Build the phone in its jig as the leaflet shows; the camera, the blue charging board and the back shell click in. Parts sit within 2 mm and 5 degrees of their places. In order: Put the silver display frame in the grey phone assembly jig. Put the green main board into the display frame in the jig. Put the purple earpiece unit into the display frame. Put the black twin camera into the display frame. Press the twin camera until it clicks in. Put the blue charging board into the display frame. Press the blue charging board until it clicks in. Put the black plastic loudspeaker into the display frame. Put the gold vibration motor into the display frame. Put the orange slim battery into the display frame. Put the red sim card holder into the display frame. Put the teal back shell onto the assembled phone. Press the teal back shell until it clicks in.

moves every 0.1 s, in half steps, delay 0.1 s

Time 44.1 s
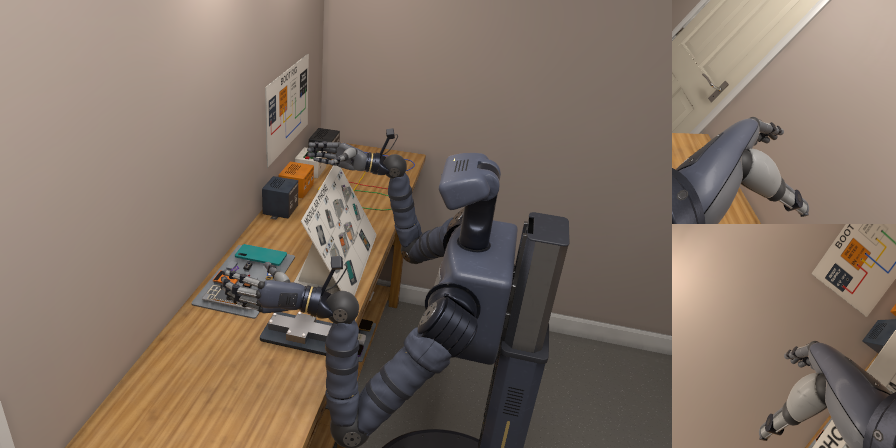C530 R505690683418489444444495583096t515488623i521606624m504606625r487607622l472604602e582774691 L468699541429497570568521570096t515512623i521394624m504394625r487393622l472396602e528785512

hold
R500498500 L500498500
R500492500e500492500 L500492500e500492500
R500482500e500482500 L500482500e502482500
R502472500e502474500 L500474500e502474500
R502466500e502466500 L502466500e502466500
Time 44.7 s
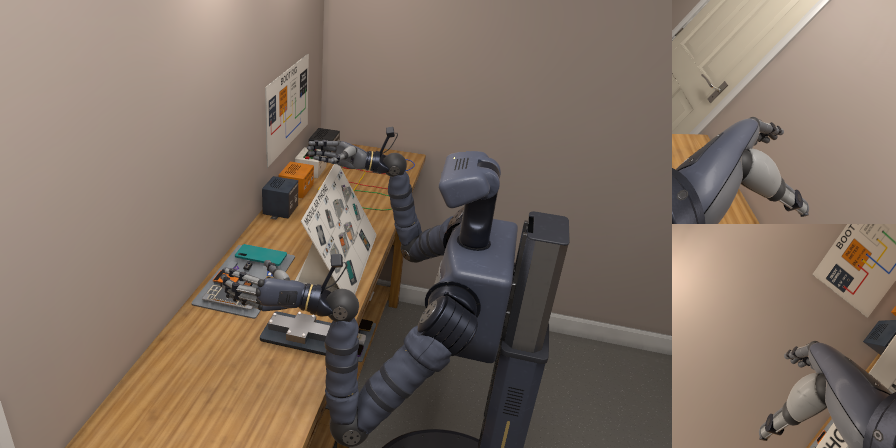C530 R504687683418489444444495583096t515488623i521606624m504606625r487607622l472604602e582771691 L468696541429497570568521570096t515512623i521394624m504394625r487393622l472396602e527782512

R500458500e500460500 L500458500e500458500
R500452500e497452503 L500450500e494452501
R500448500e495450505 L500448498e490450500
R500450500e495452503 L500450500e492452500
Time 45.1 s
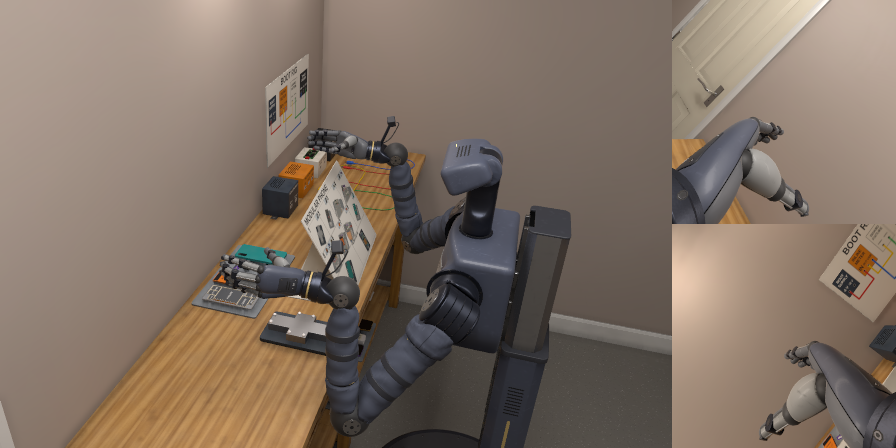C530 R505677683418489444444495583096t515488623i521606624m504606625r487607622l472604602e581761692 L468686541429497570568521570096t515512623i521394624m504394625r487393622l472396602e526772512

R500456500e498456500 L500456500e498456500
R500460500e500460500 L502460500e502460500
R500458500e500460500 L502458500e500460500
R500460500e502460500 L500460500e502460500
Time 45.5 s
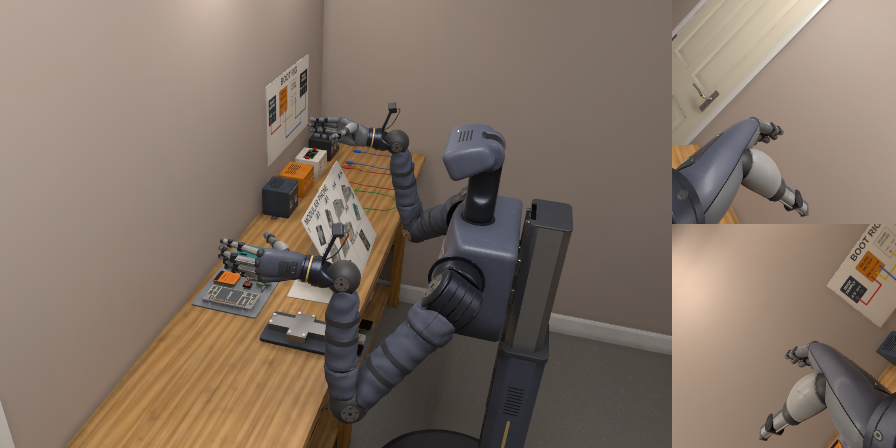C530 R505668683418489444444495583096t515488623i521606624m504606625r487607622l472604602e581751692 L468677541429498570568521570096t515512623i521394624m504394625r487393622l472396602e526762512

R500460500e502460500 L500460500e500460500
R500460500e500460500 L500460500e500460500
R500460500e500460498 L500460500e502460500
R500458500e500458500 L500458500e500458500
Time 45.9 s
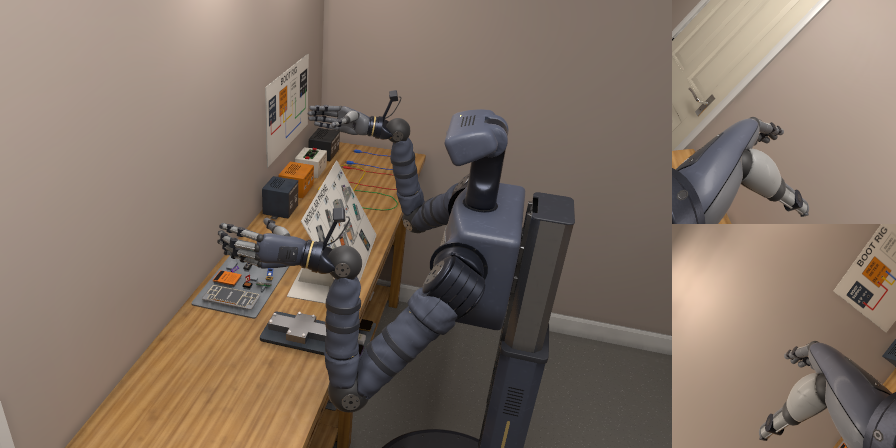C530 R505659683418489444444495583096t515488623i521606624m504606625r487607622l472604602e581743692 L468668541429497570568521570096t515512623i521394624m504394625r487393622l472396602e526754512

R502458500e500458500 L500458500e500458500
R502460500e502460500 L500460500e502460500
R500458498e500460500 L500458500e500460500
R500458498e500460500 L501458498e500460500
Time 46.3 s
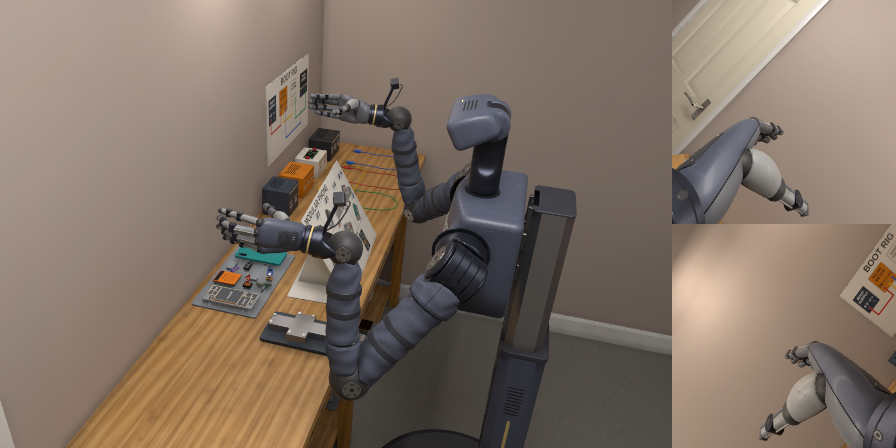C530 R505650683418489444444495583096t515488623i521606624m504606625r487607622l472604602e581734692 L468659541429498570568521570096t515512623i521394624m504394625r487393622l472396602e526745512

R500458500e500458500 L500458500e500458500
R500460500e501460498 L500460500e502460501
R500458500e501460498 L500458500e502460501
R500456500e500456500 L502456500e500456500
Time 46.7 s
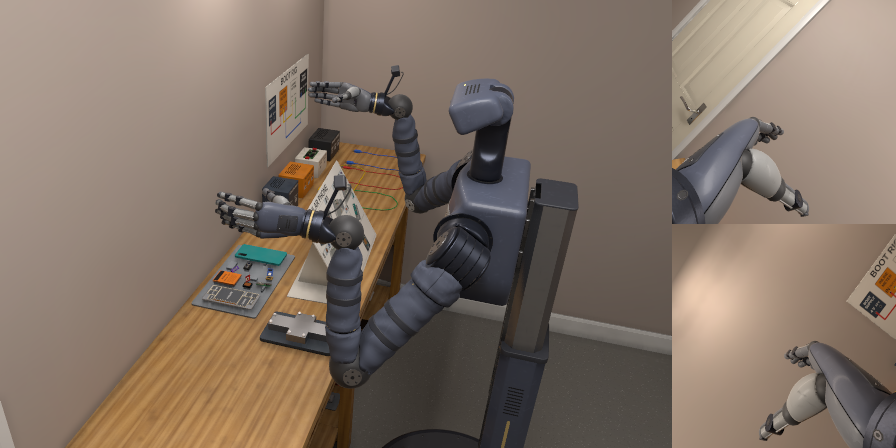C530 R504641683418489444444495583096t515488623i521606624m504606625r487607622l472604602e581725692 L468650541429498570568521570096t515512623i521394624m504394625r487393622l472396602e526736513

R502456500e500456500 L500456500e500456500
R500456500e500458500 L500456500e500458500
R500458500e500458500 L500458500e502458500
R500458500e500458500 L500458500e500458500
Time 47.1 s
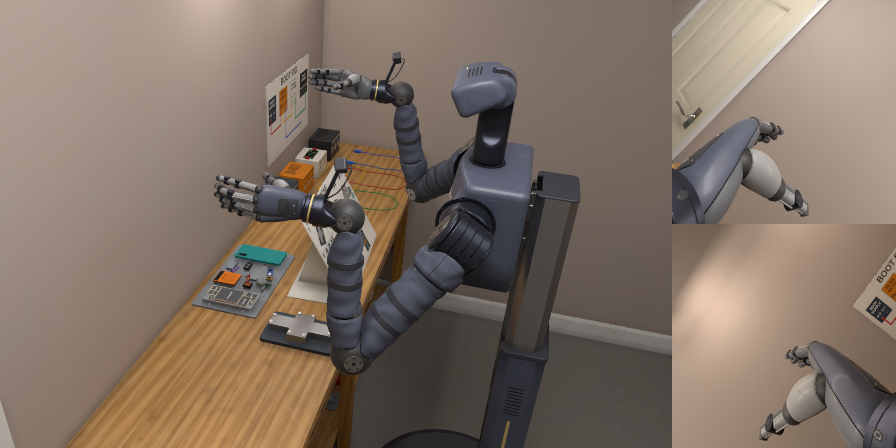C530 R505632683418489444444495583096t515488623i521606624m504606625r487607622l472604602e581715692 L468640541429498570568521570096t515512623i521394624m504394625r487393622l472396602e526726513

R500458500e500460500 L500458500e500460500
R500458500e500458500 L500458500e500458500
R500460500e501460498 L502460500e504460499
R502468500e507466494 L502468500e512466499
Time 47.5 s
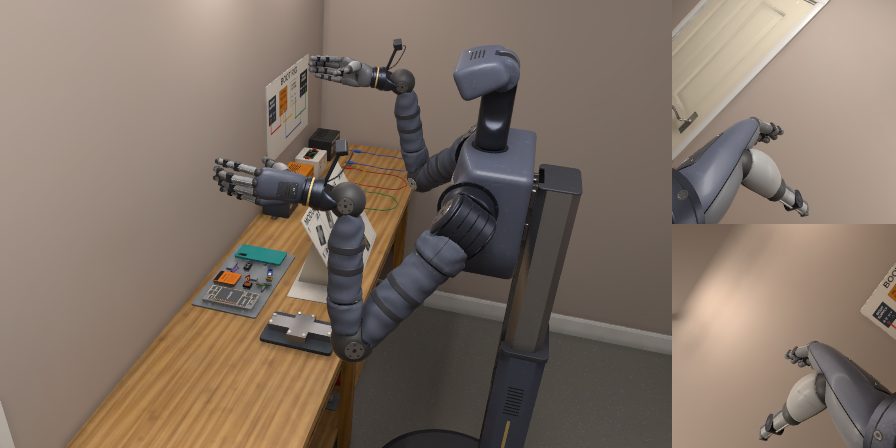C530 R504623683418489444444495583096t515488623i521606624m504606625r487607622l472604602e581706692 L468631541429498570568521570096t515512623i521394624m504394625r487393622l472396602e526717512

R502476500e507476494 L500476500e512476499
R502484500e503484497 L500484500e506486500
hold
R498498500
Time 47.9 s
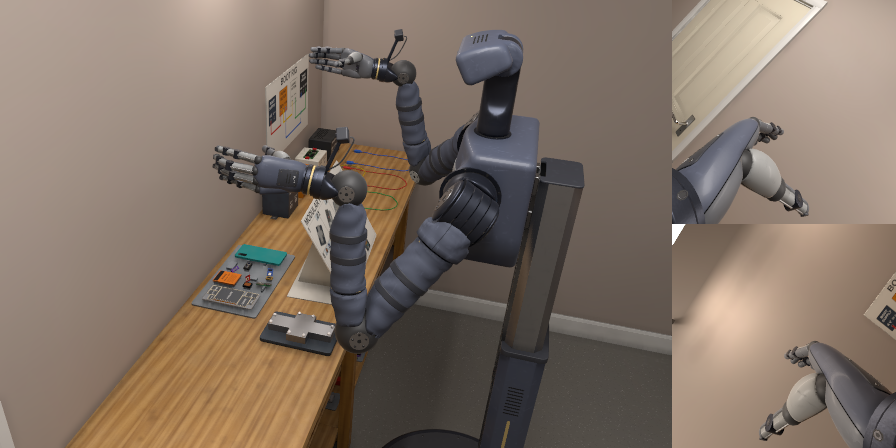C530 R505618683418489444444495583096t515488623i521606624m504606625r487607622l472604602e582703691 L468627541429497570568521570096t515512623i521394624m504394625r487393622l472396602e528714512

hold
hold
hold
hold
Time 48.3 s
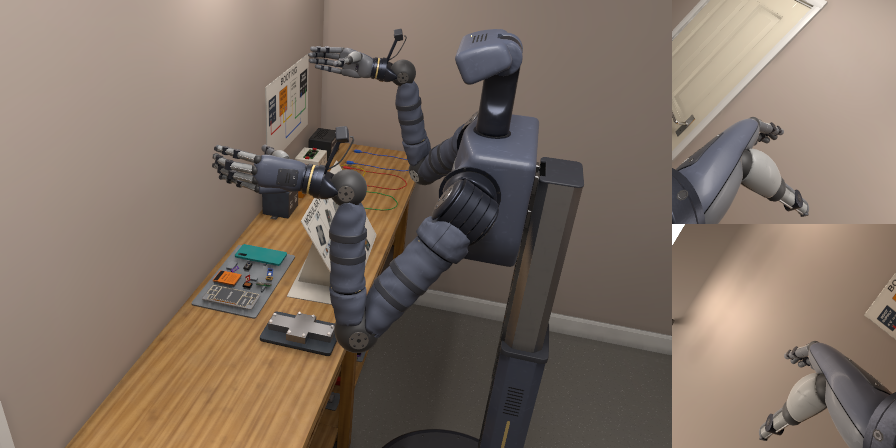C530 R504618683418489444444495583096t515488623i521606624m504606625r487607622l472604602e582703691 L468627541429498570568521570096t515512623i521394624m504394625r487393622l472396602e528714512

B500500494
B500500483
L500500500 B500500469
R503500505 L501498504 B500500457
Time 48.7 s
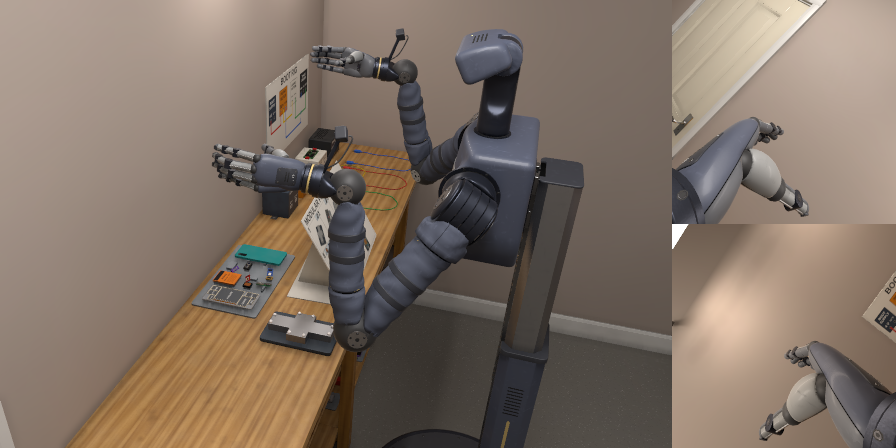C530 R508618685416489446447495584096t515488623i521606624m504606625r487607622l472604602e587703692 L467627545431497573571521568096t515512623i521394624m504394625r487393622l472396602e525714516

L502498506 B500500446
B500500438
R503500501 B500500431
B500500426
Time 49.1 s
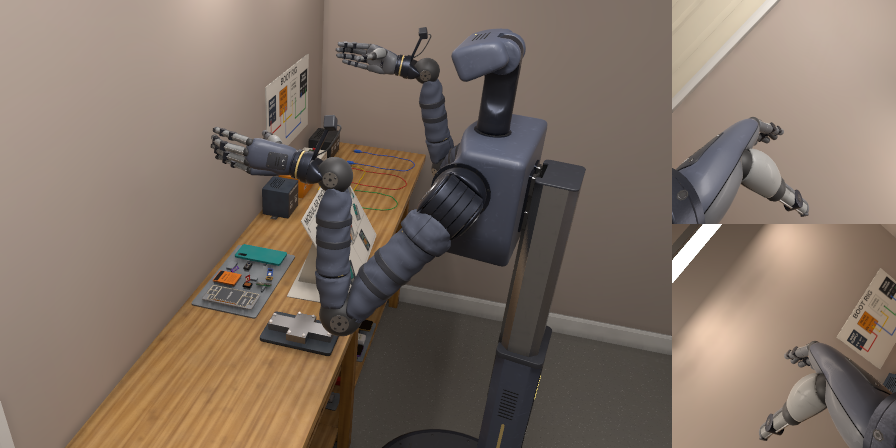C530 R528618702409489461461495592096t515488623i521606624m504606625r487607622l472604602e609703694 L464627570444498583581521555096t515512623i521394624m504394625r487393622l472396602e516714533

R502498499 B500500423
L501498502 B500500423
B500500424
B500500427
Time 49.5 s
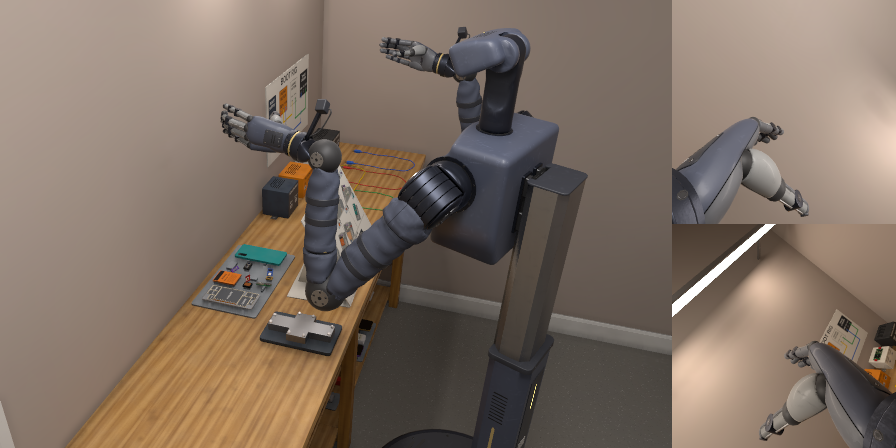C530 R559618717402489483483495598096t515488623i521606624m504606625r487607622l472604602e636703692 L466627603464497593591521535096t515512623i521394624m504394625r487393622l472396602e509714555

B500500432
L500500497 B500500440
B500500449
B500500460
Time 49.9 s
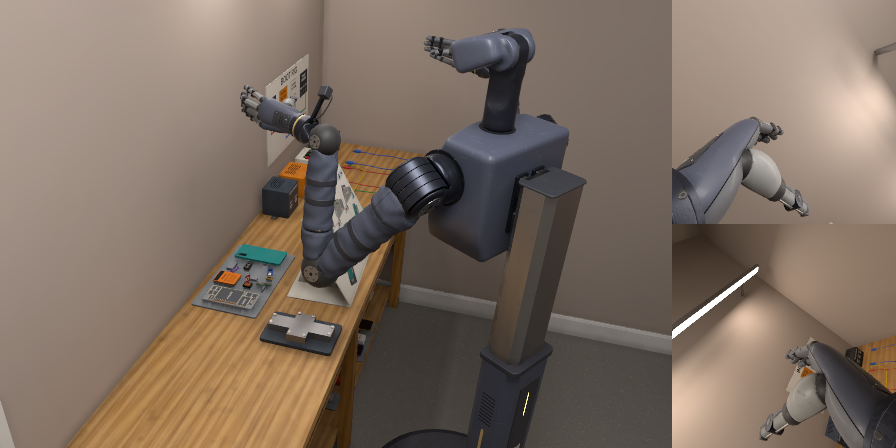C530 R588618724401489502503495600096t515488623i521606624m504606625r487607622l472604602e657703685 L475627631483498599596521517096t515512623i521394624m504394625r487393622l472396602e507714574

R497500497 L498500496 B500500472
B500500485
R494498498 L496500495 B504500495
B515500500
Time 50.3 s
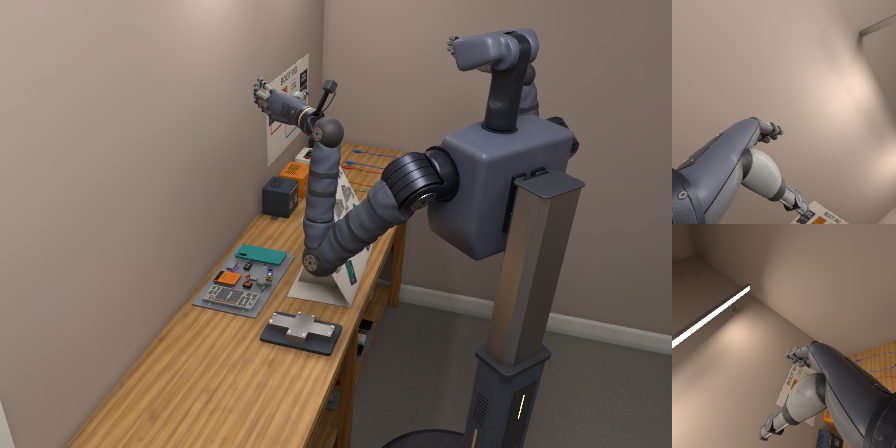C530 R599618726401489509510495599096t515488623i521606624m504606625r487607622l472604602e662703683 L479627640490497600597522510096t515512623i521394624m504394625r487393622l472396602e507714580

B529500501
B537500501
B533500500
B519500500
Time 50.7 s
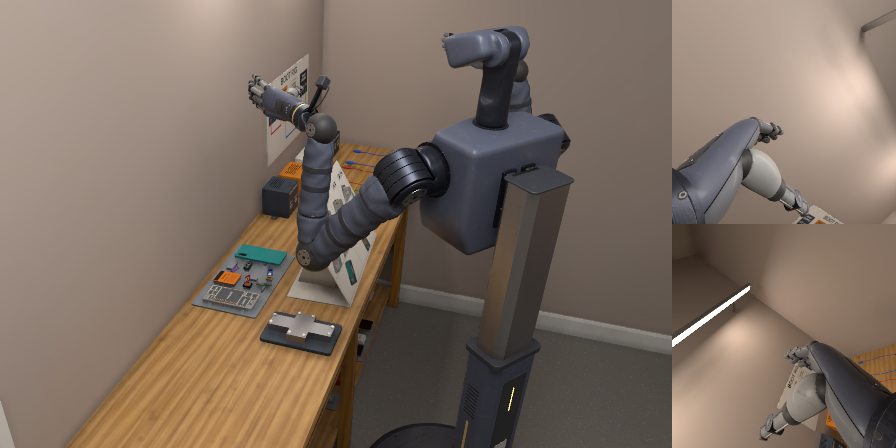C530 R591618736401489509510495599096t515488623i521606624m504606625r487607622l472604602e655703694 L472627650490498599597521510096t515512623i521394624m504394625r487393622l472396602e499714591

hold
L517490473
hold
hold
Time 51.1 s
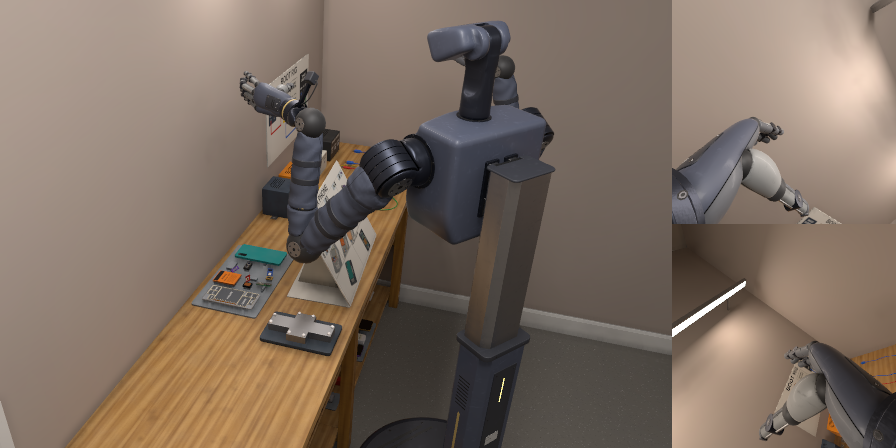C530 R589618738401489509510495599096t515488623i521606624m504606625r487607622l472604602e654703695 L470627653490497599597521510096t515512623i521394624m504394625r487393622l472396602e498714592

hold
hold
hold
hold
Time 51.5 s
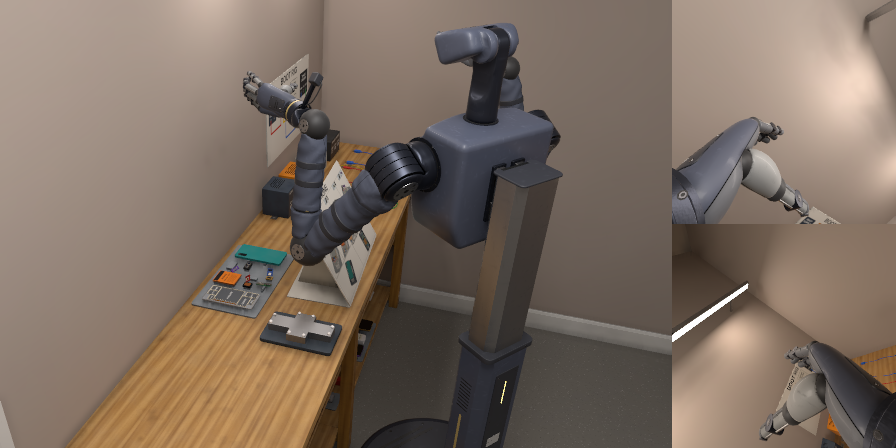C530 R589619739401489509510495599096t515488623i521606624m504606625r487607622l472604602e654703695 L470628654490498600597521510096t515512623i521394624m504394625r487393622l472396602e498714592

hold
hold
E512508
R494504508 E538527
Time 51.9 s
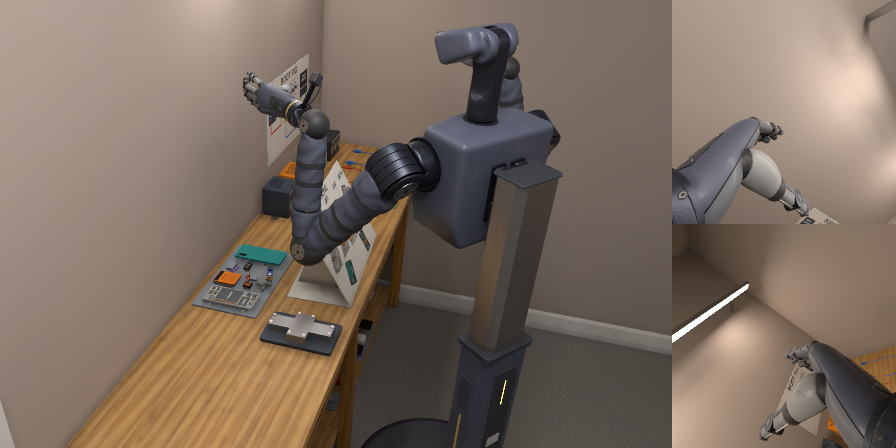C530 R590618737401489509510494599096t515488623i521606624m504606625r487607622l472604602e654703695 L471627651490497599597522510096t515512623i521394624m504394625r487393622l472396602e498714592

E572551
E601571
E617582
E614580
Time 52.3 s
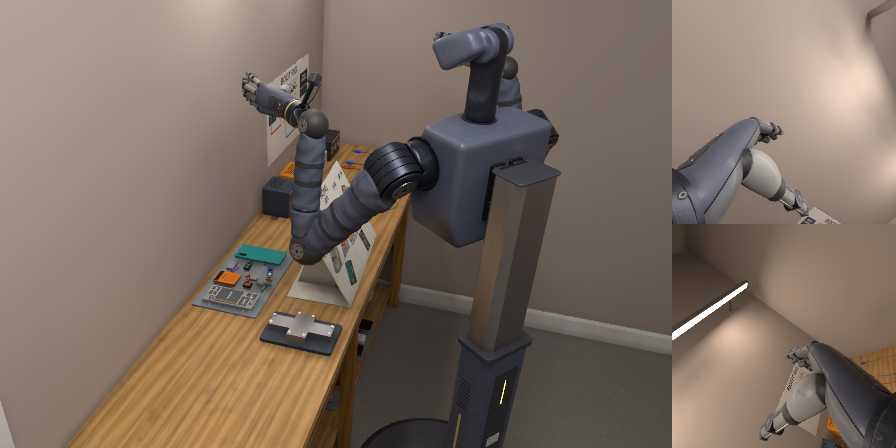C530 R589618738401489509510495599096t515488623i521606624m504606625r487607622l472604602e654703695 L471627652490498600597521510096t515512623i521394624m504394625r487393622l472396602e498714592

E593565
E558541
hold
L500500500
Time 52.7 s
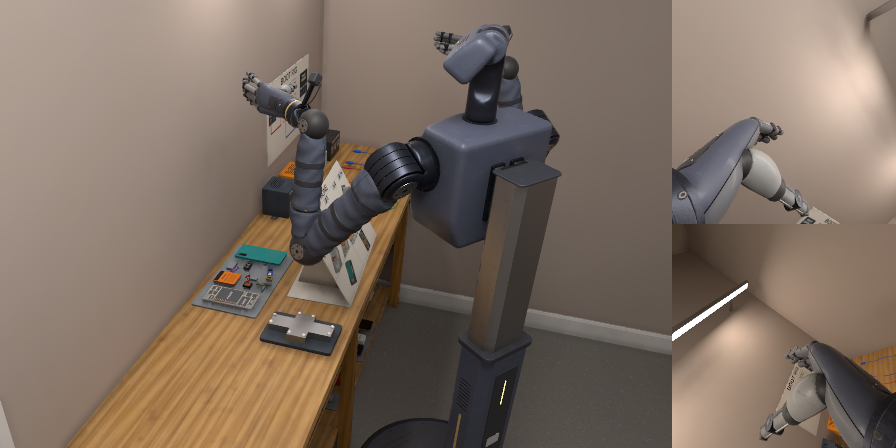C530 R589618738401489509510495599096t515488623i521606624m504606625r487607622l472604602e654703695 L471627653490498600597521510096t515512623i521394624m504394625r487393622l472396602e498714592

hold
hold
L500500500
hold
hold
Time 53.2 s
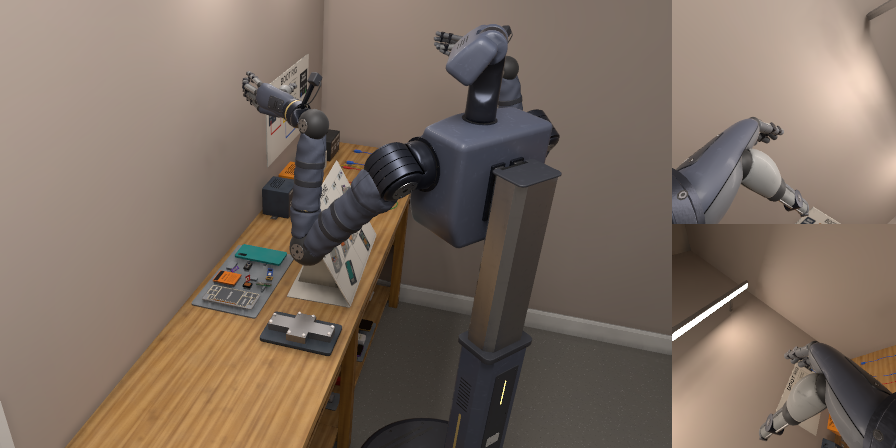C530 R589618738401489509510495599096t515488623i521606624m504606625r487607622l472604602e654703695 L471627653490498600597521510096t515512623i521394624m504394625r487393622l472396602e498714592

Lr500502500
Li501500500m501500500r500520501l501508504
Li502500500r501552487l503537506
Lm502500500r502563458l507561486
Li502500500r502544447l507556458
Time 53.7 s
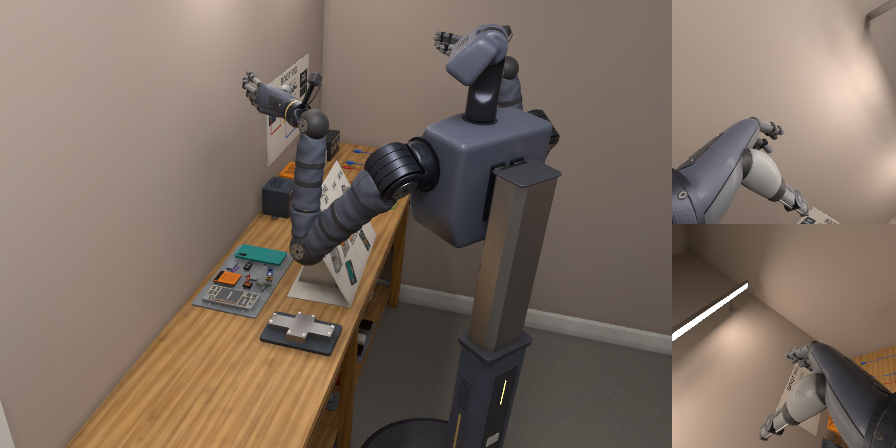C530 R589618738401489509510495599096t515488623i521606624m504606625r487607622l472604602e654703695 L471627652490497600597521510096t515512623i523395624m505394625r488443609l473432608e498714592

Lr502517459l505529452
Lr501502485l501505470
Lr500500498l500499492
Lr500500498l501500498
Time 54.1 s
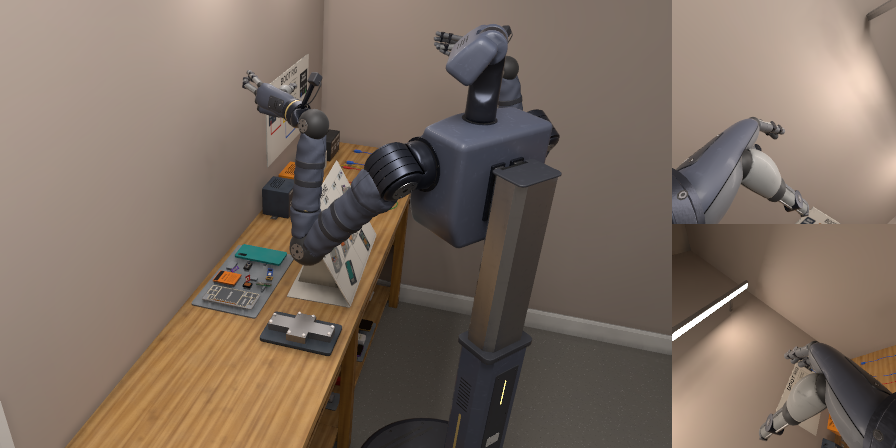C530 R589618738401489509510495599096t515488623i521606624m504606625r487607622l472604602e654703695 L471627652490497600597521510096t515512623i524395624m506394625r490460570l479461562e498714592

L500498502500500502500l500500498
L500494510499500506500l500500498
L499488521497500515500r500500498e484490492
L500482533495500524500e473484484
L500478543493500531500e469480481
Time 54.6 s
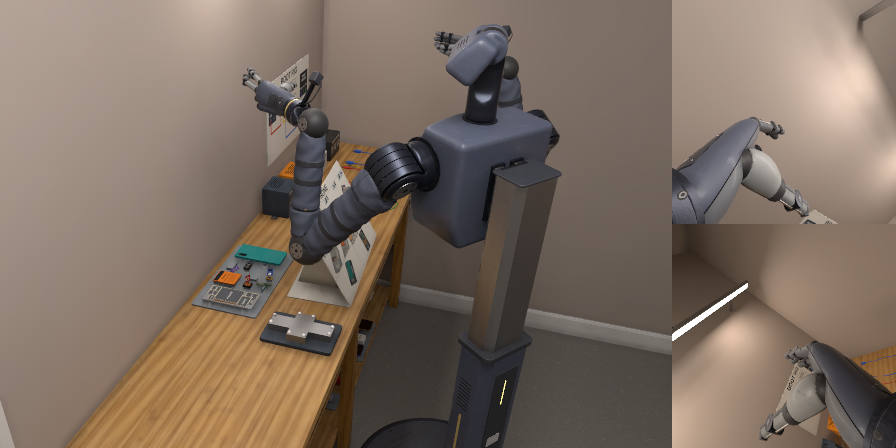C530 R589618738401489509510495599096t515488623i521606624m504606625r487607622l472604602e654703695 L471625656490498600595529510096t515512623i524395624m506394625r490460567l479461560e495712591

L502478553492498537500e466476477
L507484564490500546500e460472473
L512494573486502553500e457468467
L513506579483502558500e454462462
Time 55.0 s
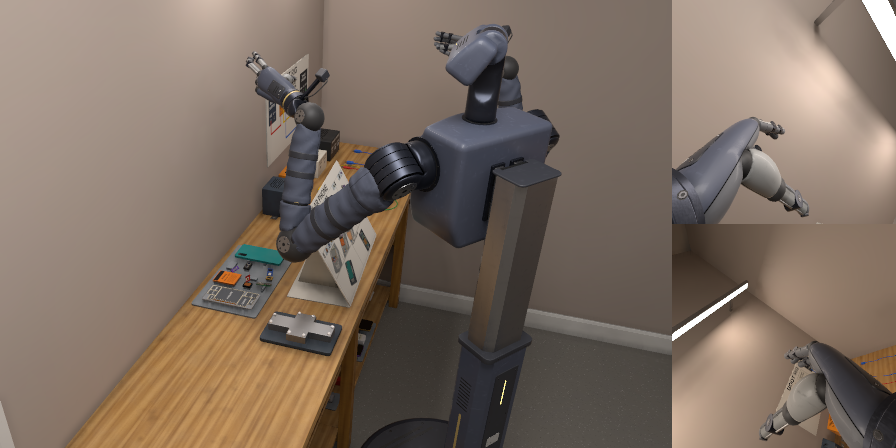C530 R589618738401489509510495599096t515488623i521606624m504606625r487607622l472604602e654703695 L472622668490502599582557507096t515512623i524395624m506394625r490460567l479461560e487706585

L514524583480504562500e455456457
L514548583475506568500e456452453
L511574578472508571500e457448449
L504602567466512572500e460446444
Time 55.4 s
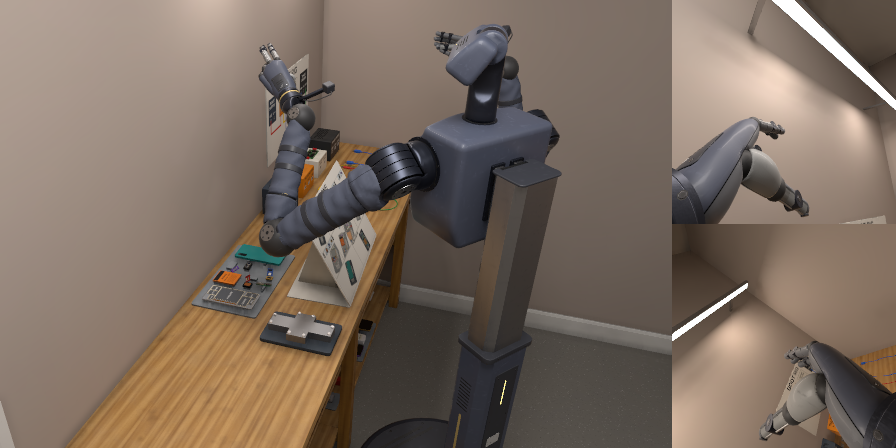C530 R589618738401489509510495599096t515488623i521606624m504606625r487607622l472604602e654703695 L474629686489514598547588493096t515512623i524395624m506394625r490460567l479461560e478696576

L494630553462514573500e464444443
L481652531457518570500
L466670504451520563500
L453678474450522557500
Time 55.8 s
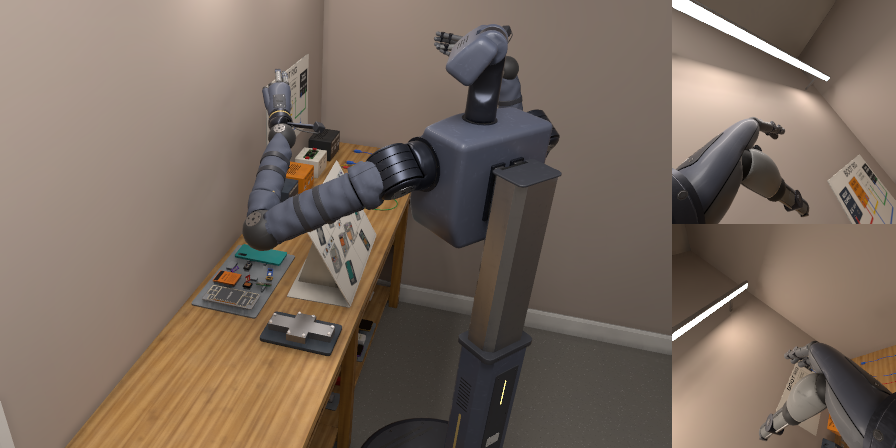C530 R589618738401489509510495599096t515488623i521606624m504606625r487607622l472604602e654703695 L472659695487536592495593463096t515512623i524395624m506394625r490460567l479461560e471685564

L444680448448522550500
L439672424448520541500e489446445
L436656404449520535500e494452450
L440638395451518526500
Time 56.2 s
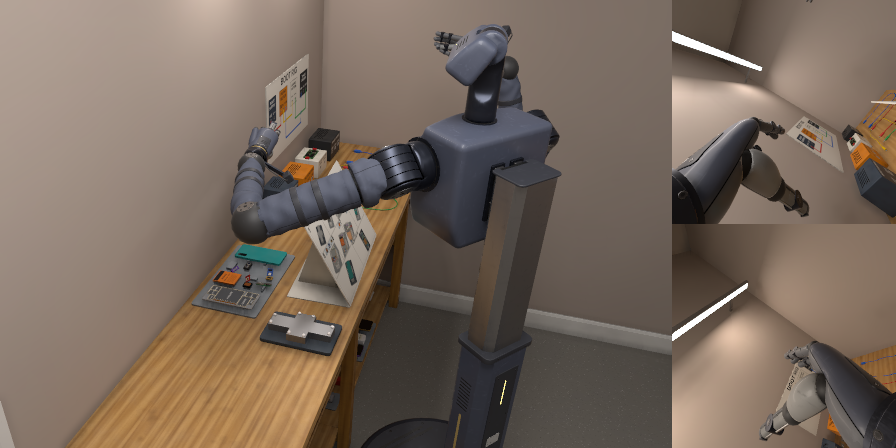C530 R589618738401489509510495599096t515488623i521606624m504606625r487607622l472604602e654703695 L460698682482562576459565437096t515512623i524395624m506394625r490460567l479461560e469674552

L446612394457514519500
L456590402464512513500
L466566418471510509500
L476544442479506507500
